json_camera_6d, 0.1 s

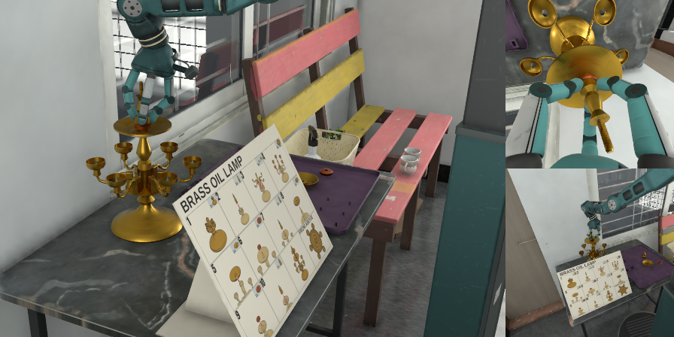R -234 -114 1381, -25 94 25, -79 -5 -61, 24, tips 0 -20 151, 18 10 152, -18 11 152. Base. Camera 718, 3 -92 -40
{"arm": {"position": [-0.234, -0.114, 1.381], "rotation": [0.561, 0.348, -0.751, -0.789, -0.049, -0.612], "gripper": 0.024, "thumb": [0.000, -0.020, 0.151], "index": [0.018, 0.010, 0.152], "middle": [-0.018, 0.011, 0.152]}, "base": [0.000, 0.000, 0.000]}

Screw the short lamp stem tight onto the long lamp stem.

{"arm": {"position": [-0.233, -0.114, 1.381], "rotation": [0.081, 0.398, -0.914, -0.951, -0.243, -0.190], "gripper": 0.010, "thumb": [0.000, -0.011, 0.147], "index": [0.004, 0.002, 0.145], "middle": [-0.004, 0.003, 0.145]}, "base": [0.000, 0.000, 0.000]}
